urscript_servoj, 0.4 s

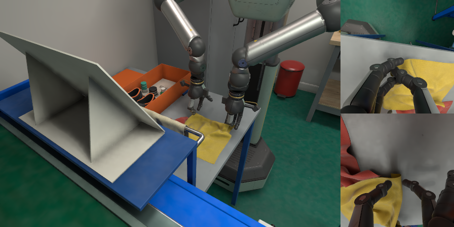R joints 82 16 -116 86 -61 -6 -18, 508 -78 43, 1 0 -100, -100 4 -1, 23, tips 0 -21 144, 23 103 129, 0 20 147, -23 101 131. L joints 84 20 -117 85 -60 -3 -20, 526 110 49, 0 -2 -100, 100 8 0, 0, tips 0 -4 141, 23 5 144, 0 -17 152, -23 5 144. Torso joints 886. Base. Camera 1274 372 711, -62 -49 -61, -59 80 -5
servoj([1.4383, 0.2828, -2.0271, 1.4996, -1.0687, -0.1041, -0.3061]) # right
rq_move(209) # right
set_thumb([0.000, -0.021, 0.144]) # right
set_index([0.023, 0.103, 0.129]) # right
set_middle([0.000, 0.020, 0.147]) # right
set_ring([-0.023, 0.101, 0.131]) # right
servoj([1.4622, 0.3527, -2.0384, 1.4858, -1.0431, -0.0582, -0.3519]) # left
rq_move(255) # left
set_thumb([0.000, -0.004, 0.141]) # left
set_index([0.023, 0.005, 0.144]) # left
set_middle([0.000, -0.017, 0.152]) # left
set_ring([-0.023, 0.005, 0.144]) # left
set_torso([0.886])
set_base([0.000, 0.000, 0.0000])

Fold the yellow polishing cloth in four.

servoj([1.4093, 0.2633, -2.0389, 1.4611, -1.0459, -0.1125, -0.3294]) # right
rq_move(208) # right
set_thumb([0.000, -0.022, 0.145]) # right
set_middle([0.000, 0.019, 0.147]) # right
set_ring([-0.023, 0.103, 0.129]) # right
set_thumb([0.000, -0.009, 0.139]) # left
set_middle([0.000, 0.005, 0.143]) # left
set_base([0.000, 0.000, 0.0005])
